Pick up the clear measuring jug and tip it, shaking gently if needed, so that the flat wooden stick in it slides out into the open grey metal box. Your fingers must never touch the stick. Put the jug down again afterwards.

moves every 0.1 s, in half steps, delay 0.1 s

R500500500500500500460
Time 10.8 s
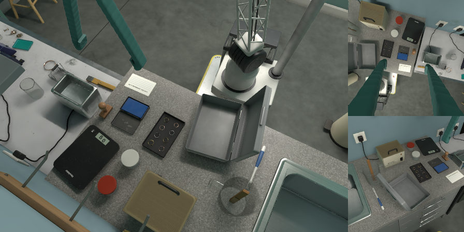C565 R444656378500600500408500540190e551587439

R507504493501504498460
R516510482502508494460
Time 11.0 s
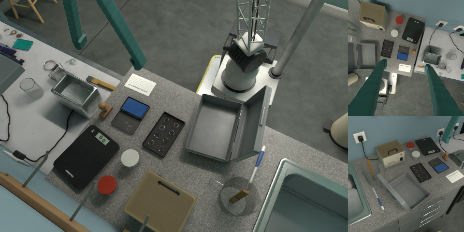C565 R444656378500600500409500541190e551587439

R531518465502514489500
R543522451504522486500
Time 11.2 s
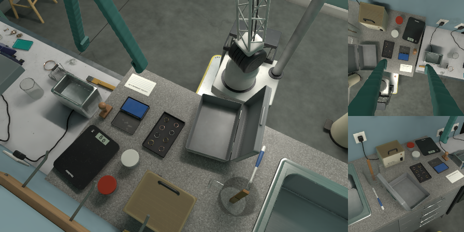C565 R447658375503600501411502545183e550587437

R553526441503526483460
R560530434503530481463
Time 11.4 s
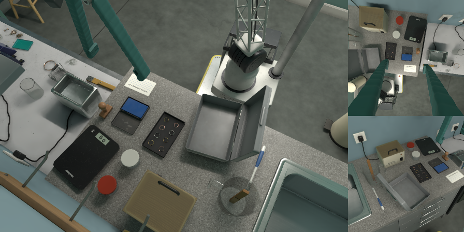C565 R453660368508600503416506554165e548588434

R567530431505532477500
R569528428505532477500
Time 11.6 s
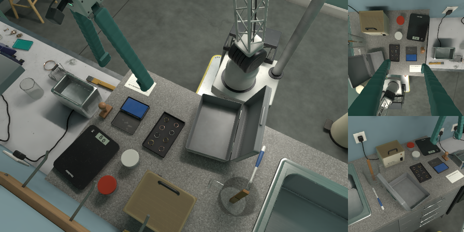C565 R460663361516599503423510563147e545590430

R569526428505532477500
R571524429503532476500
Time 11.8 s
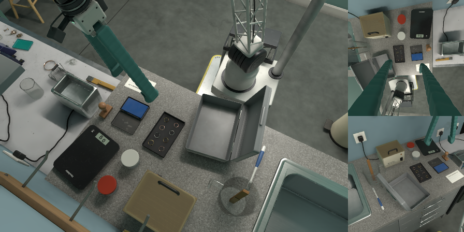C565 R467666354523597504432513572137e543591426

R568524425503532476500
R567524427504532474500
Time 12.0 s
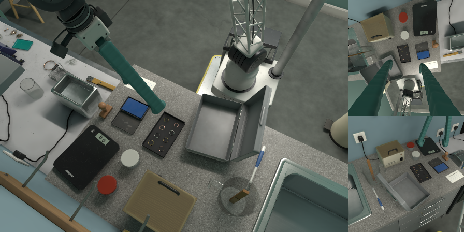C565 R474669346530595503441516579137e541592422

R567522427504532474500
R567524427505532477500
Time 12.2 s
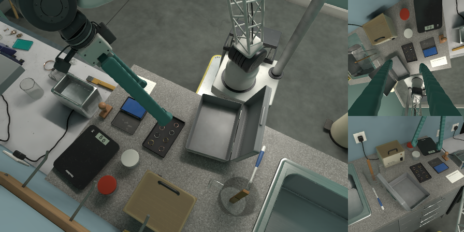C565 R481671339538592502452518586137e538594419

R567524427505532477500
R566524426505532477500
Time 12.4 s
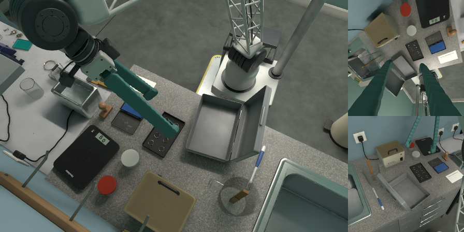C565 R488674331545590500464518591137e537595416

R561526425504532474500
R561526425504534474500
